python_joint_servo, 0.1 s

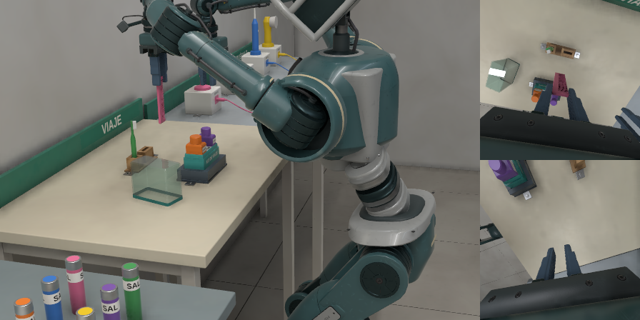R joints 138 32 -126 93 -51 84 138, 459 -179 184, -1 0 -100, 100 -4 -1, 19. L joints 125 7 -105 65 -55 97 61, 493 19 230, 0 1 -100, 11 -99 -1, 29. Torso joints 293. Base. Camera -419 1525 617, 40 -86 -33, -91 -41 -3
right.servo_j([2.411, 0.563, -2.205, 1.626, -0.888, 1.468, 2.406])
right.gripper.move(0.019)
left.servo_j([2.183, 0.129, -1.840, 1.126, -0.956, 1.688, 1.057])
left.gripper.move(0.029)
torso.move(0.293)
base.move(0.000, 0.000, 0.000)

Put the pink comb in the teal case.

right.servo_j([2.412, 0.563, -2.205, 1.626, -0.888, 1.469, 2.406])
left.servo_j([2.278, 0.259, -1.795, 1.437, -0.893, 1.655, 1.234])
left.gripper.move(0.025)
